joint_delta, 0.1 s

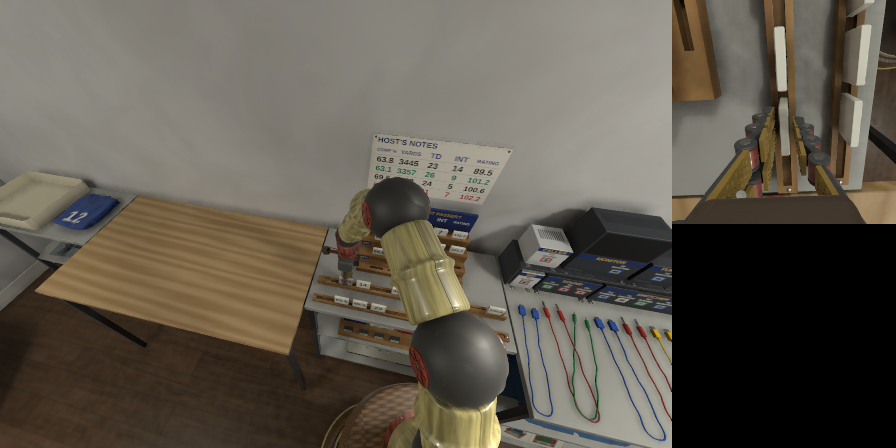R joints -10 30 35 86 0 29 118, 596 102 61, 0 0 -100, -96 30 0, 20. Torso joints 281. Base. Camera 58 187 991, 67 -5 -74, -8 -100 0

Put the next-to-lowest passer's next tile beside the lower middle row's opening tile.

R500500500500500500500480 B500500500
